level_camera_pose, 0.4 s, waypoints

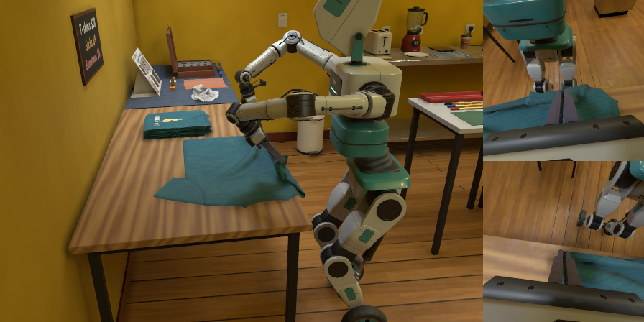R 77 676 1912, 30 95 4, 14 0 -99, 5. L 142 643 1440, 66 75 9, 14 0 -99, 5. Base. Camera 734, -1 41 91, 100 2 0
R519669728530595504514500401005 L535661610566575509514500401005 B500500500

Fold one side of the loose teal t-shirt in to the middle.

R519669728530595504514500401006 L536661608566574509514500401006
